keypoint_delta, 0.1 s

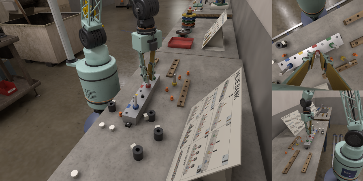R 32 463 756, 0 100 0, 84 0 54, 23. Base. Camera 582, -4 59 81, 100 7 0

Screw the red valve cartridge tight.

R499500500519500512481500487
